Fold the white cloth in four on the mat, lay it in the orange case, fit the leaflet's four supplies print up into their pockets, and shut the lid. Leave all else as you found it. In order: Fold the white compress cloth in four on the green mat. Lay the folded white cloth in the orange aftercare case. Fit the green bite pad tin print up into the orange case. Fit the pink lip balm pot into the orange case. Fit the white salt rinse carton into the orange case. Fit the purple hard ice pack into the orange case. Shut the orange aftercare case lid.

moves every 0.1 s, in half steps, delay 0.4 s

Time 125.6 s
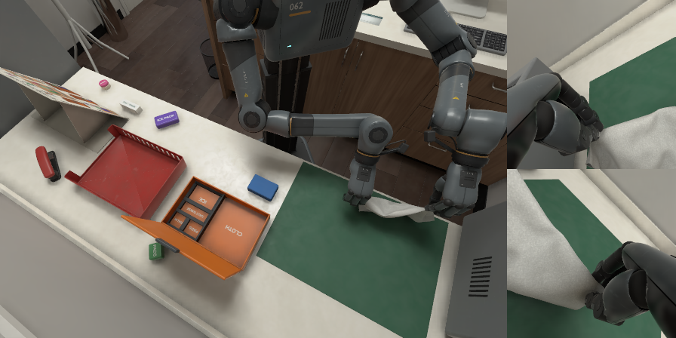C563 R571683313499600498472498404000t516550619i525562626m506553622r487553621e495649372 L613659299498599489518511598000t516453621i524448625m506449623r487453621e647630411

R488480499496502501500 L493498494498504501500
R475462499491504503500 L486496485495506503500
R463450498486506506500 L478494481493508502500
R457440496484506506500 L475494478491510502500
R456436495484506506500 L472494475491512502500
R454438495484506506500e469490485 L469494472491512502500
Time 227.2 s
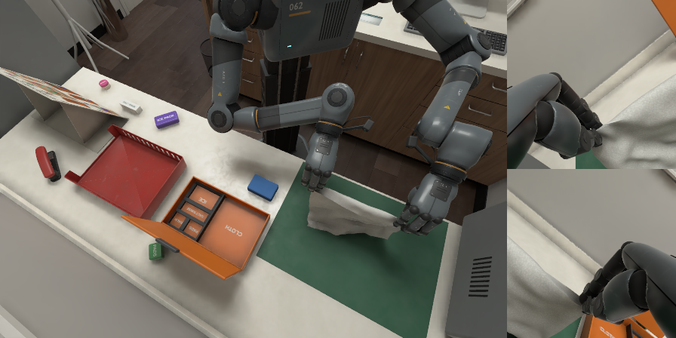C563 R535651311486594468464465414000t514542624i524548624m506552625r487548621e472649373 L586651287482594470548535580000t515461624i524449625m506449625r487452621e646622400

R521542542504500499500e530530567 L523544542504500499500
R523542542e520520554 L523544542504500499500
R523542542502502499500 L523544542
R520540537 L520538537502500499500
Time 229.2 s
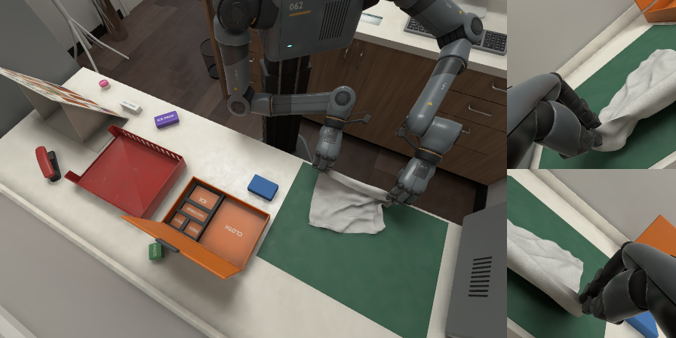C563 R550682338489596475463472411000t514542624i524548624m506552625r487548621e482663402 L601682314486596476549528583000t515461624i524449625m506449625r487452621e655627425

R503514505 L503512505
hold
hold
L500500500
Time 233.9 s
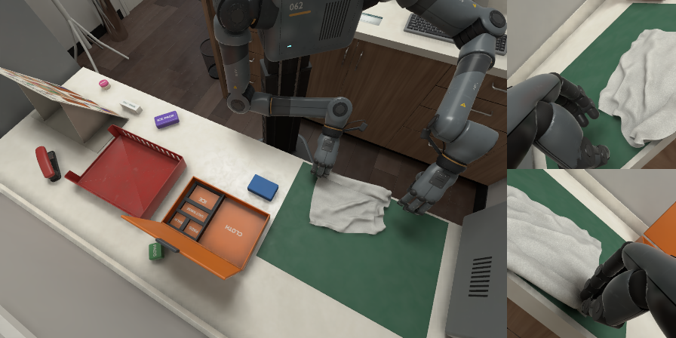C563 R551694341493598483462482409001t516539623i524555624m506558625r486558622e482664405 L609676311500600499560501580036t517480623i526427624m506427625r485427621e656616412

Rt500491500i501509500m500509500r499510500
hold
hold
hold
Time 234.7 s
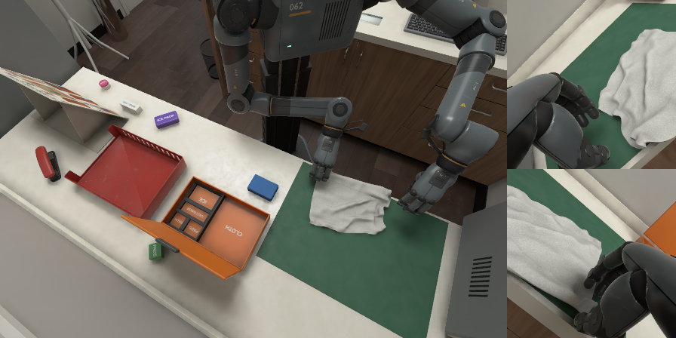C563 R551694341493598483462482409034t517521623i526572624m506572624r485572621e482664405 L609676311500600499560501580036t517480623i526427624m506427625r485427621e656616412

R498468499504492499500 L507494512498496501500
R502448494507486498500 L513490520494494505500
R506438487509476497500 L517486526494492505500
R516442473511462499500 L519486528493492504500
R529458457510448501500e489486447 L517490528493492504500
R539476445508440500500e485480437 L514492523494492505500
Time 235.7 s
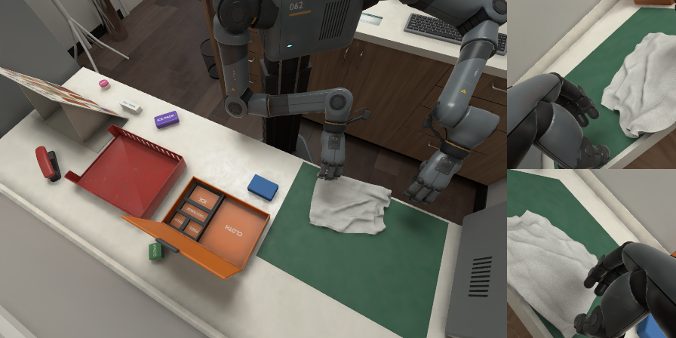C563 R555679335498600492491492401035t517521623i526573624m506573624r485573621e480662397 L613673318496600493554508584036t517480623i526427624m506427625r485427621e660613423

R547504439504438499500 L509492519497496503500
R548508437502438501500 L509494517498498501500
R550514437500438500500 L508494515498498501500
R550520437500438500500 L508494515498498501500
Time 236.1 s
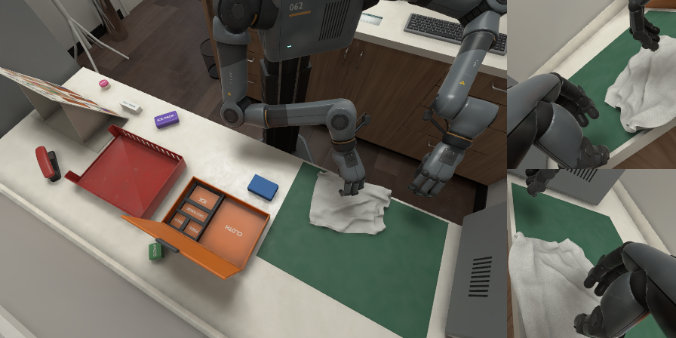C563 R565677322499600497536497407035t517521623i526573624m506573624r485573621e479657383 L616671322494599489550512586036t517480623i526427624m506427625r485427621e662610430

R550522437501438498500 L508494515498500501500
R547520441501442498500 L508496515
R541516447499450498500 L507494512498500501500
R527512464499466498500 L503496509
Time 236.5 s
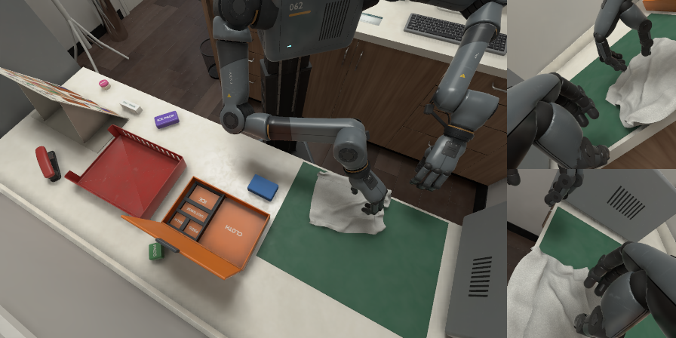C563 R575678309499600499574501433035t517521623i526573624m506573624r485573621e482648369 L618670326493599486547515587036t517480623i526427624m506427625r485427621e663607435

R511506484498484499500
hold
hold
hold
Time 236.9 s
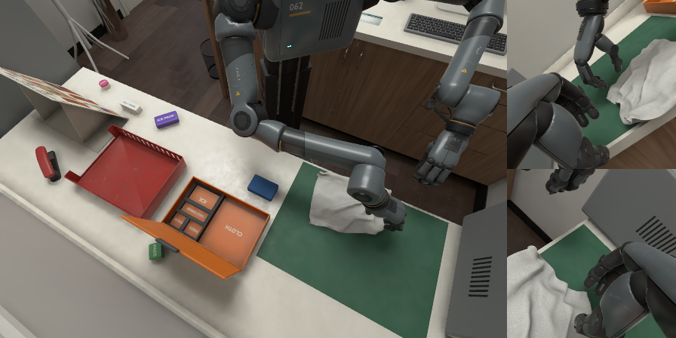C563 R585682296499600500595501470035t517521623i526573624m506573624r485573621e493635357 L619668329492598485547517586036t517480623i526427624m506427625r485427621e664603438

hold
R511516499500498500500
R518532497500494500500
R521538498500494500500
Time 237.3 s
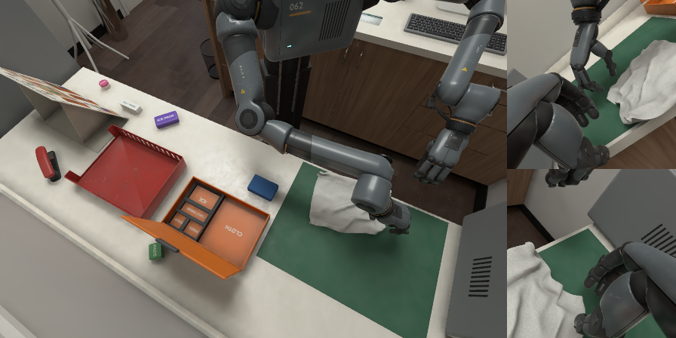C563 R587682294500600499597500477035t517521623i526573624m506573624r485573621e496633356 L620668329492598484547518586036t517480623i526427624m506427625r485427621e664603439

R520540497500494500500
R511536497
R504528499
R502522501
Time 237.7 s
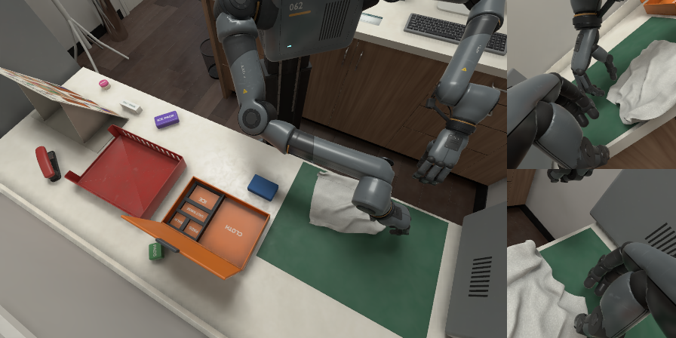C563 R588686294500600499598500479035t517521623i526573624m506573624r485573621e499632356 L620668329492598484547518586036t517480623i526427624m506427625r485427621e664603439

R500518500
R500512500
hold
hold
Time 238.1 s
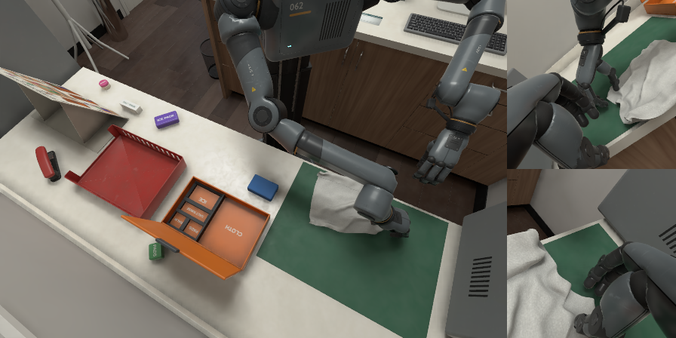C563 R591693293500600499598500482035t517521623i526573624m506573624r485573621e505631357 L620668329492598484547518586036t517480623i526427624m506427625r485427621e664603439

R498512499
Rt500501501
Rt500503500i500498500m500498500r500498500
R496510501i500499500m500499500r500495500
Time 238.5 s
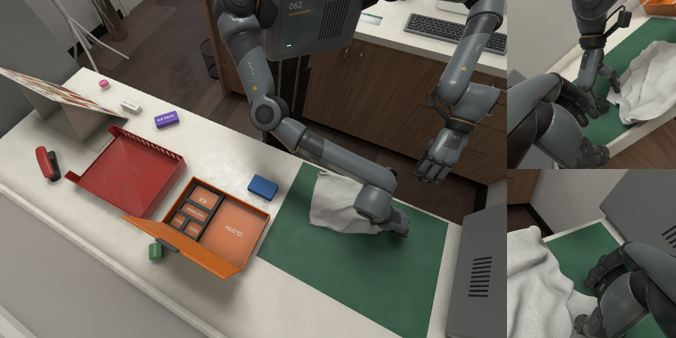C563 R591694293500600499598500481036t516520623i526573624m506573624r485573621e506631357 L619668330492598484547518586036t517480623i526427624m506427625r485427621e664603439

R494510500t501511498i500495499m500497499
R492510500t501504500i500497500m500496500
R492508500t501500501i500497501r500497500
R494508500t500497501i500498501m500496501
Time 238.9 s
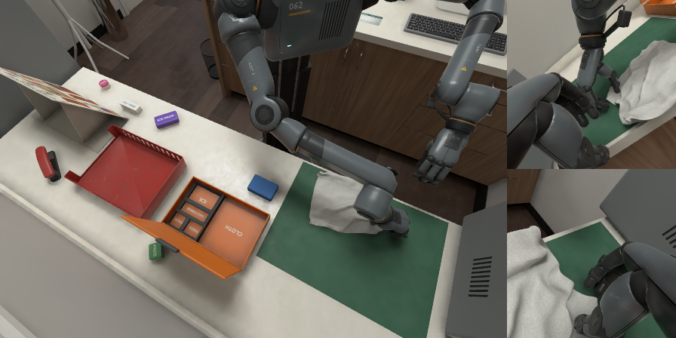C563 R591694293499600499598501481034t516521623i526572624m506572624r485572621e506631357 L619668330492598484547518586036t517480623i526427624m506427625r485427621e664603439

R494508500i500496500m500496500r500496500
R491510502i499494500m500495500
R489510501t501509498i500494498m500498499r500496500 L501500498
R489510501t502522494i499488496m500495498r500496500
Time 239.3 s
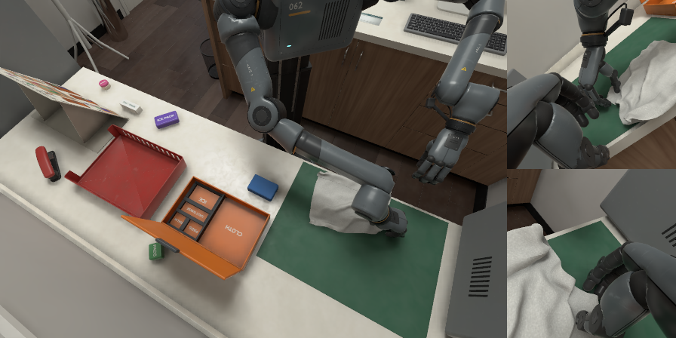C563 R590694293500600499598500482026t517525623i525568625m506568624r486566621e504632357 L619668329492598484547518586036t517480623i526427624m506427625r485427621e664603439

R487508500t504534486i498480492m500491496r500496500
R491508502t504531487
R494504500i499488495m500492497r500497500
R494504500t503520491i499487495m500493498
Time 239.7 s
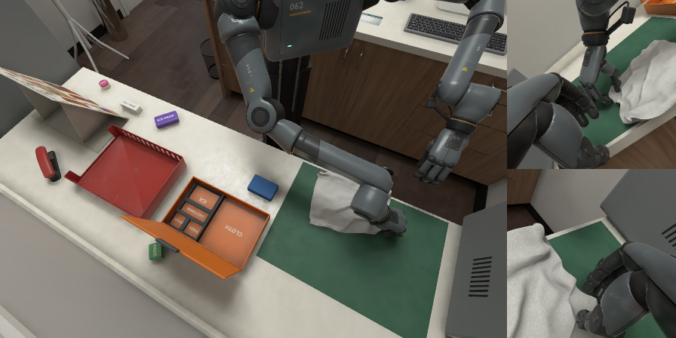C563 R589695294500600499598500482019t517528622i525564624m506564624r486563621e503633357 L620668329492598484547518586036t517480623i526427624m506427625r485427621e664603439

R491504502t503520491i499486495m500492498r500497500
Rt503521490i499485494r500497500
R496504501502500501500t503521490i499483494m500491497r500497500
Rt503522489i498482493m500490496r500497500
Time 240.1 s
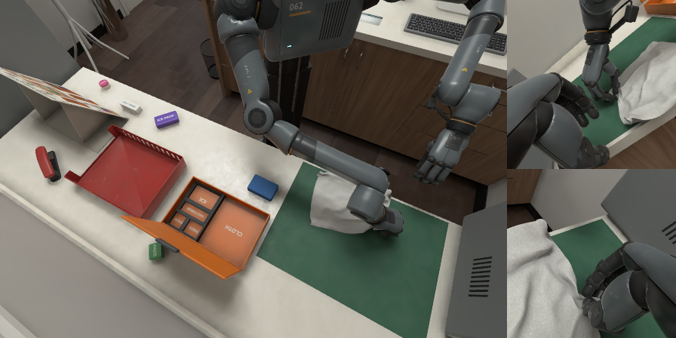C563 R588695294500600499598500481000t518543619i524557622m506559622r486559621e501634358 L620668329492598484547518586036t517480623i526427624m506427625r485427621e664603439

hold
Rt504524488i498481492m500490496r500497500
Rm500490496
R496504501
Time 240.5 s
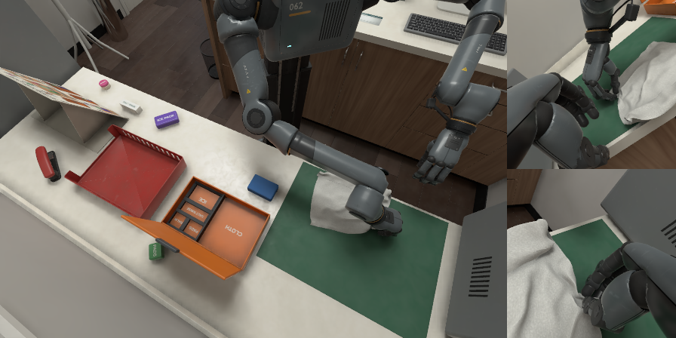C563 R587695294500600499598499481000t518543619i524557623m506558623r487556621e500634358 L620668329492598484547518586036t517480623i526427624m506427625r485427621e664603439

R494490498t504525487i498481492m500489495r500499500
R491472495i498480492r500499500
R490460493i498480491m500489495
R490456493t504525487i498480491m500489496r500498500
R492456493
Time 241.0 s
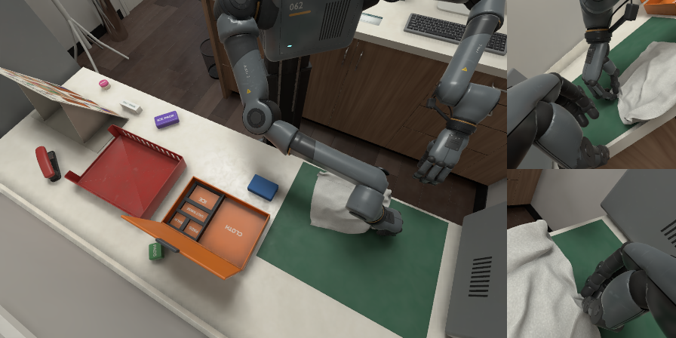C563 R587695294500600499598499481000t518543620i524557624m506558624r487552621e500634357 L620668329492598484547518586036t517480623i526427624m506427625r485427621e664603439

R493460494t504522488
R497476497t504522488i499483492m500488495r500499500
hold
Rr500499500
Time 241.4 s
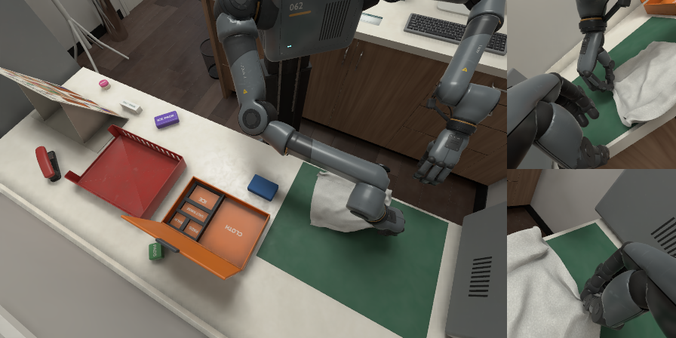C563 R585688293500600500598500481000t517547619i524551623m506556624r487551621e497633356 L620668329492598484547518586036t517480623i526427624m506427625r485427621e664603439

Rt504523487i498481491
hold
Rm500487494
hold
R493488496498506499500
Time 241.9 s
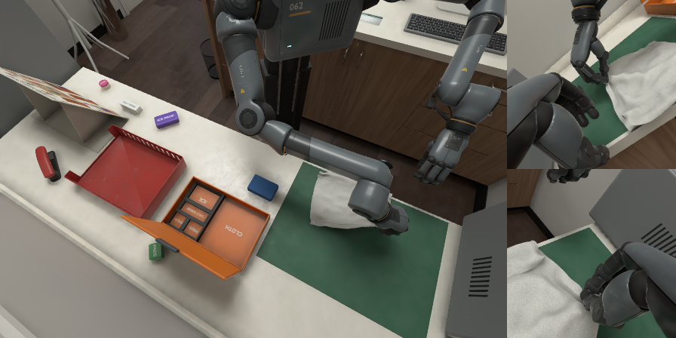C563 R585682292500600500598500481000t517547619i524552624m506556625r487549621e496632355 L620668329492598484547518586036t517480623i526427624m506427625r485427621e664603439

R483472489499516498500
R476460483499522496500
R472456481498524493500
R470456481498526493500e463504499
R470458481498528493500
R466460480498530493500
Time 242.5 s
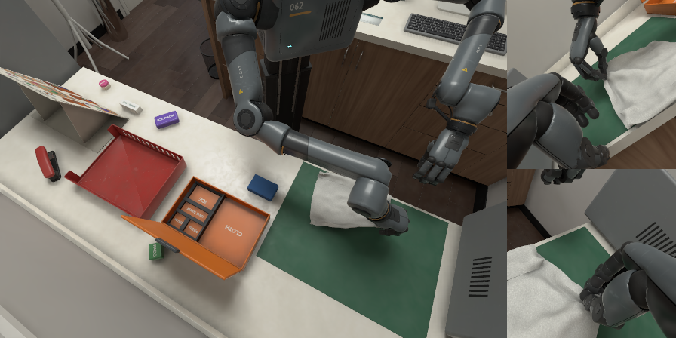C563 R583679291501600499597499476000t517547619i524552624m506556625r487549621e493632355 L620668329491598484547518586036t517480623i526427624m506427625r485427621e664603439

R461466482497534495500
R457472483497534495500r500499500
R457478483497534495500
R459482484495534494500
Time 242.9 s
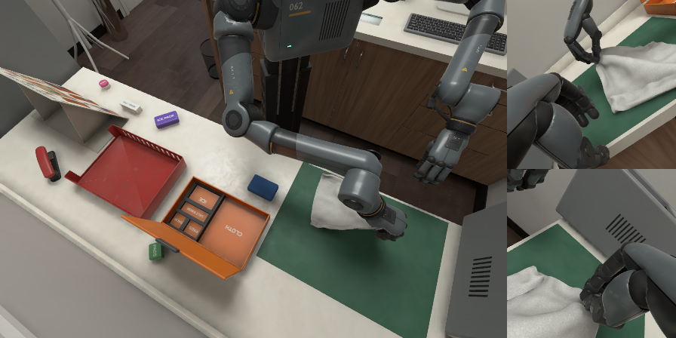C563 R577670286505600497590494458000t517547619i524552624m506556625r487549621e486633355 L620668329492598484547518586036t517480623i526427624m506427625r485427621e664603439

R462484487495530494500
R476490491497520497500
R490496497
R500500500500502500500
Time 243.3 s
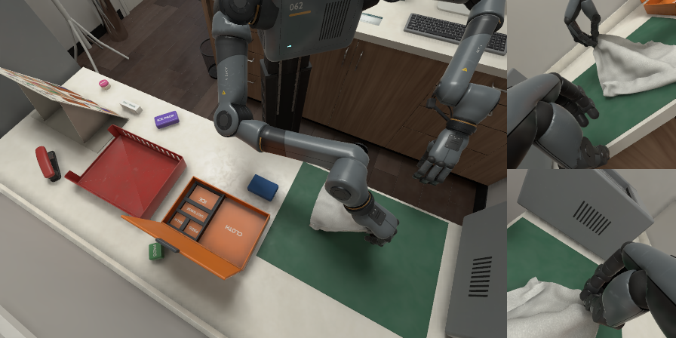C563 R568663282508599493577489437000t516547619i524552624m506556625r487549621e479637358 L620668329492598484547518586036t517480623i526427624m506427625r485427621e664603439

hold
hold
hold
hold
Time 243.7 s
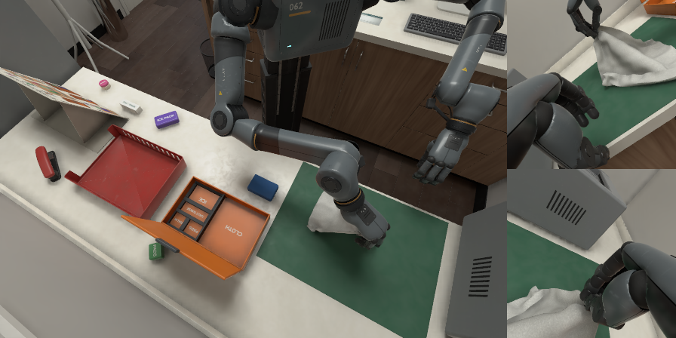C563 R563661280509599489566485426000t516547619i524552624m506556625r487548621e477639360 L620668329492598484547518586036t517480623i526427624m506427625r485427621e664603439

hold
hold
hold
hold
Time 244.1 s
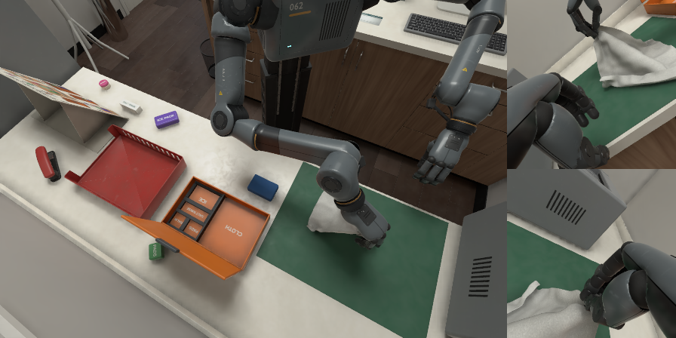C563 R563661280509599489565486426000t516547619i524552624m506556625r487548621e477639360 L620668329492598484547518586036t517480623i526427624m506427625r485427621e664603439

hold
hold
hold
hold
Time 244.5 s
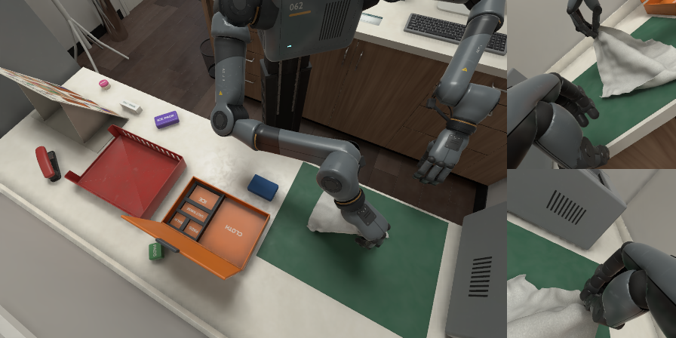C563 R563661280509599489565486426000t516547619i524552624m506556625r487548621e477639360 L620668329492598484547518586036t517480623i526427624m506427625r485427621e664603439

R488506505500508500500 L487504481502496499500
R476514510500518500500 L473508463504492499500
R470520510500522500500 L465510454505490497500
R468522509500524500500 L464510452505488497500
R467522511500524500500 L465510450505488497500
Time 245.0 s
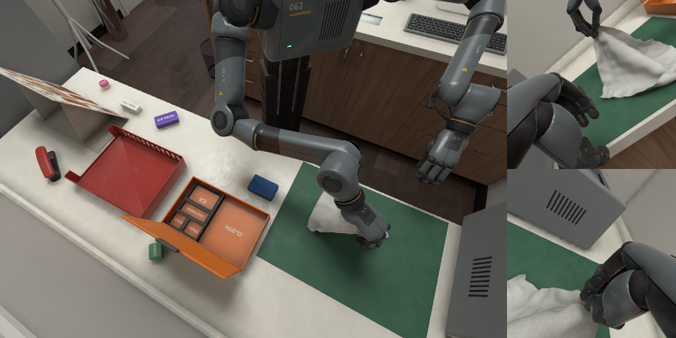C563 R563661280509599489565486426000t516547619i524552624m506556625r487548621e477639360 L620668329492598484547518586036t517480623i526427624m506427625r485427621e664603439

R471520514500524500500 L465510450505488497500
R471522512502524501500 L464512452505488497500
R471524512502524501500 L464514452505488497500
R471524512502524501500 L466514452505486497500
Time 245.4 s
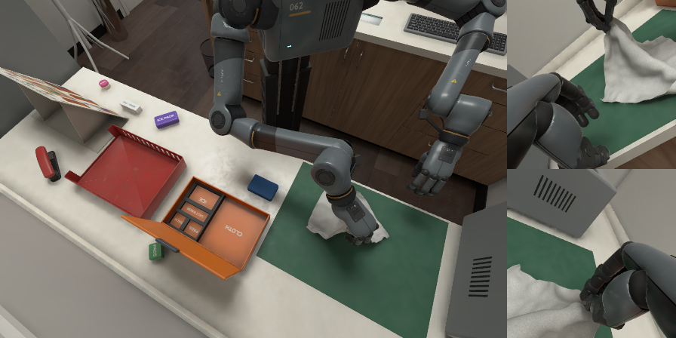C563 R557665282508599488554485417000t516547619i524552624m506556625r487548621e474644365 L613670320494599488541514590036t517480623i526427624m506427625r485427621e661614429

R473524513502524501500 L465516454505486497500
R475526514502524501500 L465516456504486499500
R478528512502524501500 L464518458504486499500
R478528512502524501500e499510516 L466518459505486497500
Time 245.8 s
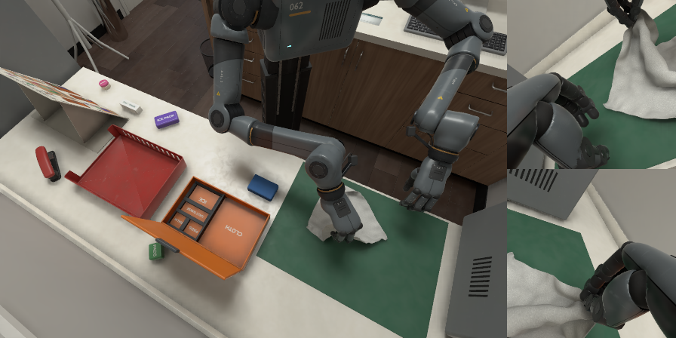C563 R551670285505599487538486408000t516547619i524552624m506556625r487548621e472648371 L606673309496600492533509594036t517480623i526427624m506427625r485427621e654623417

R475528514504524501500 L467518457505486497500
R476526512504522501500 L468516459502486499500
R480522511502518501500 L470514466502488499500
R488512507500512500500 L483508480
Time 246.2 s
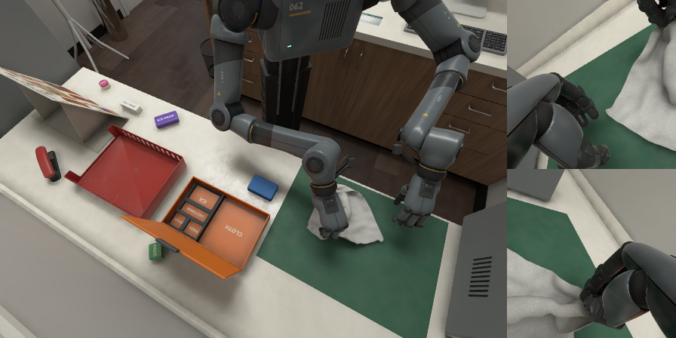C563 R544676288503599487518487402000t516547619i524552624m506556625r487548621e472653377 L598677299498600497521504598036t517480623i526427624m506427625r485427621e643629403

L495502494
hold
R502500501
hold
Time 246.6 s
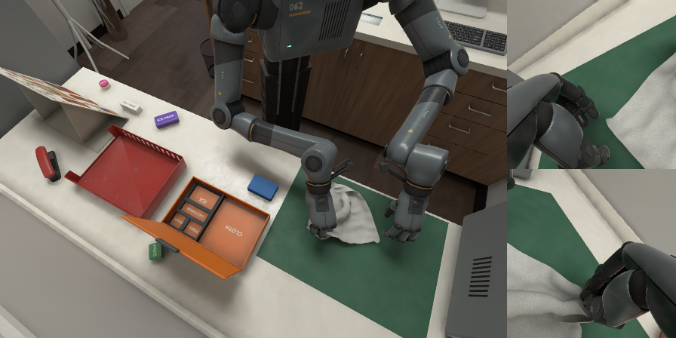C563 R540682291501599489503489401000t516547619i524552624m506556625r487548621e472655380 L591681291500600500512500599036t517480623i526427624m506427625r485427621e635631395

hold
L490516491500498500500
L481532480500496500500
L474540476500496500500
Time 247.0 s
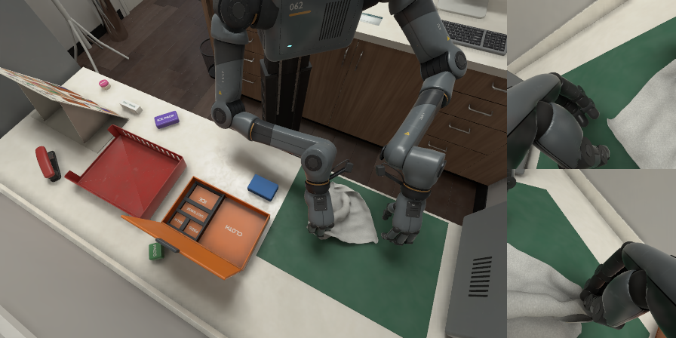C563 R540682291500599489502489401000t516547619i524552624m506556625r487548621e472655380 L591681291500600499512501599036t517480623i526427624m506427625r485427621e635631395

L472542475500496500500
L480540482
L490532491498498499500e484504491
L498526499
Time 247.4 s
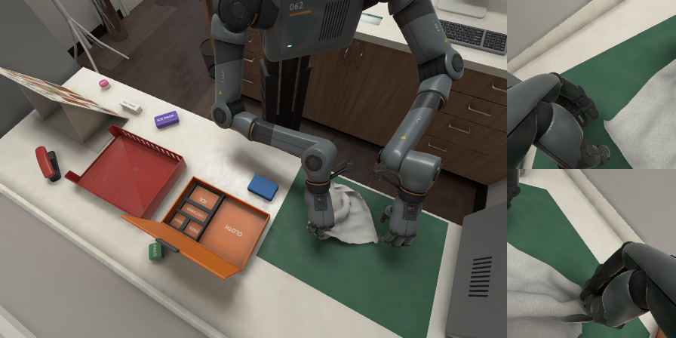C563 R540682291500599489502489401000t516547619i524552624m506556625r487548621e473655380 L590684288500600500510500599036t517480623i526427624m506427625r485427621e632633394

L500520500
L499514502
hold
hold
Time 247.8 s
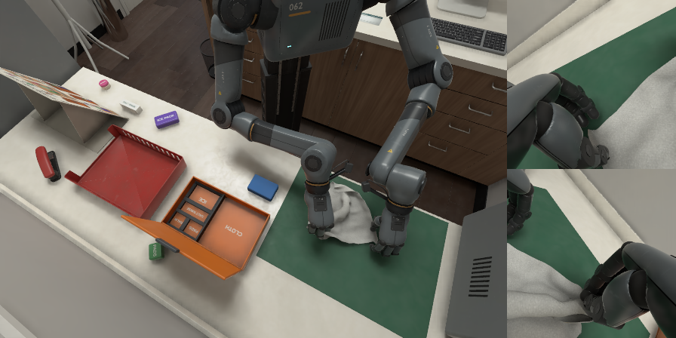C563 R539682291501599489502489401000t516547619i524552624m506556625r487548621e473655380 L585693284500600500508500600036t517480623i526427624m506427625r485427621e626634390

Lt500499501
L502508501t501498501i500501501m500503500r500502500
L503508503t501497500i500501500m500501500r500505500
L503510505t501488498i500506499m500504499r501506500
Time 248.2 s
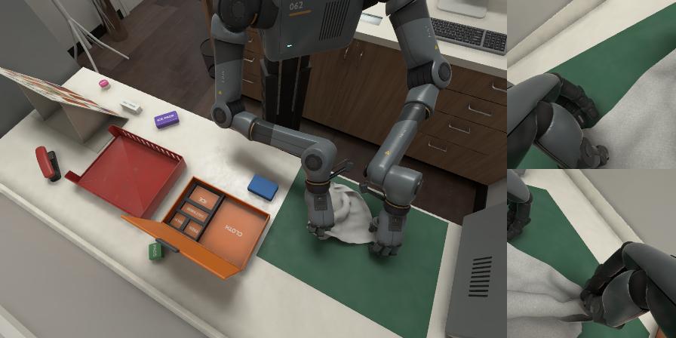C563 R540682291501599489502489401000t516547619i524552624m506556625r487548621e473655380 L585695285500600499508501600036t516480623i526427624m506427625r485427621e625635390

L502510507t502477494i499512497m500507498r500505500
L502508507t503475493i499513497m500508498
L503508503t504467487i499516495m500510497r500502500
L501504502t503477490i499514496m500509498r500504500
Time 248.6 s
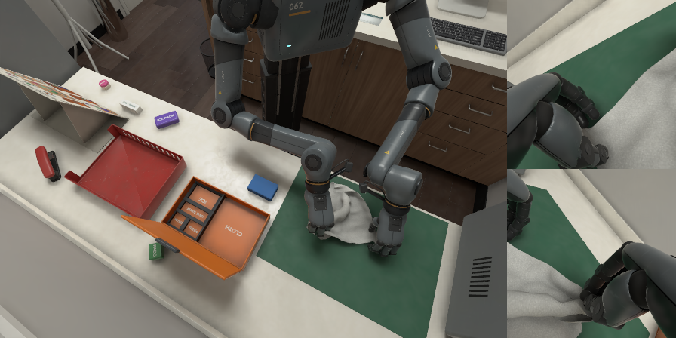C563 R540682291501599489502489401000t516547619i524552624m506556625r487548621e473655380 L585695285500600499508501600033t516478624i526428625m506429625r485430621e625635390

L500502506t502484493m500508498r500504500
L502502509t502484493i499513496m500508498r500505500
L501504511t503483492i499516495m500508499r500505500
L502504509t503483491i499517494m500508498r500504500
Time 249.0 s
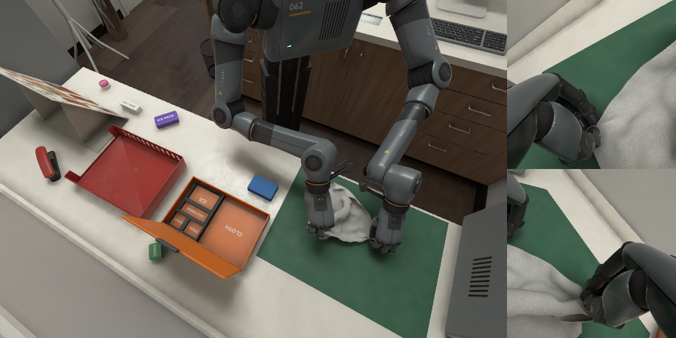C563 R540682291500599489502489401000t516547619i524552624m506556625r487548621e473655380 L585696286500600499508501600000t518455617i525440622m506437622r486434621e626636391

L502506509t503482491i499518494m500508498r500504500
L502506509t503481490i498519493m500508497r500503500
L501506511t503480490r500503500
L501506511i498520492m500508497
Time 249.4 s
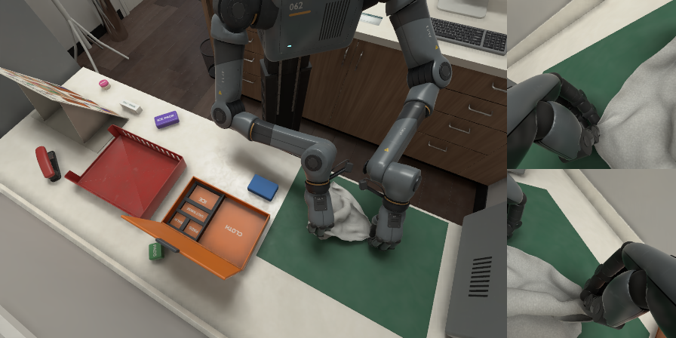C563 R540682291501599489502489401000t516547619i524552624m506556625r487548621e473655380 L585695287500600499508501600000t518453618i525439623m506441623r486440621e627636392

Lt503480489m500508497r500502500
Lt503479489i498521492m500509497
hold
Lm500509496r500501500
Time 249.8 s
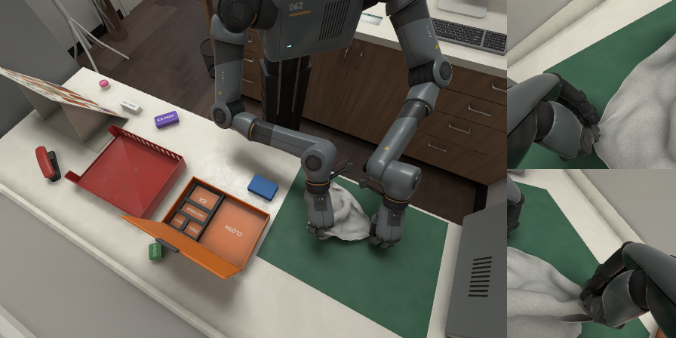C563 R540682291501599489502489401000t516547619i524552624m506556625r487548621e473655380 L585695288500600498508502600000t519453619i525439624m506443623r487444621e627636393

Lt503478488i498522491m500510496r500502500
hold
L503506505i498523491
L503490503500504500500t503477488r500501500
L504474499498508499500t503477487
L504458495498510501500t503476487i498523490m500510495r500501500
L504452493496510501500r500501500
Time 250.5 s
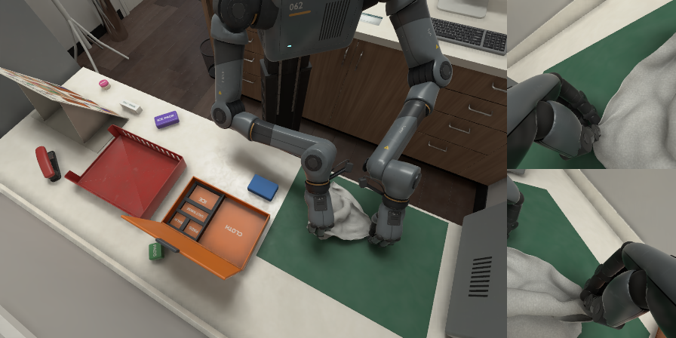C563 R540682291501599489502489401000t516547619i524552624m506556625r487548621e473655380 L585695288500600498508502600000t519453619i525439625m506444624r487447621e628636393

L504454495496510501500
L504460495496508499500r500501500
L501476496t503476486m500510495
hold
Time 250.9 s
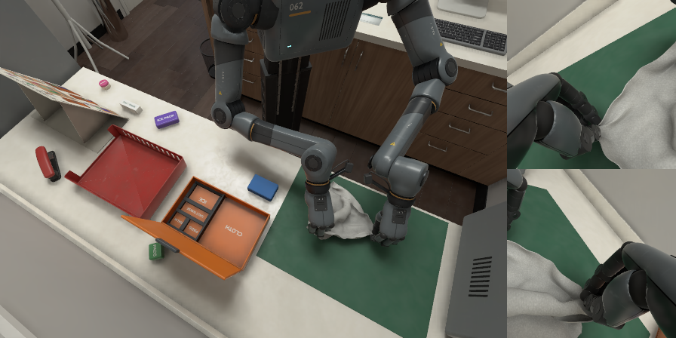C563 R540682291500599489502489401000t516547619i524552624m506556625r487548621e473655380 L586689288499600497514503599000t519453620i525440625m506445624r487448621e630635394

Lt504476487i498523490
L500498500
Lr500501500
Lt504476486m500510496
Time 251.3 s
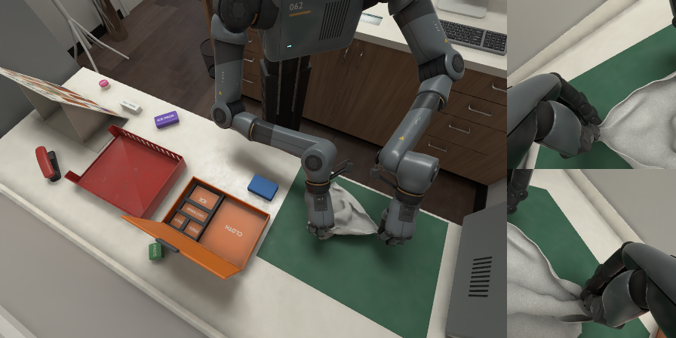C563 R540682291501599489502489401000t516547619i524552624m506556625r487548621e473655380 L587682287499600495518505598000t518452620i525441625m506446623r487449621e633632393

hold
Li498524489m500510495r500501500
R498492501499502502500 L499492498498502501500t504475486m500510495
R493472502496506501500 L496472493495506503500
R488454505494510500500 L491454487493510502500
R484442506492512500500 L488444484491512503500m500511494r500501500
R482438505489512501500 L486440483489514503500m500508496
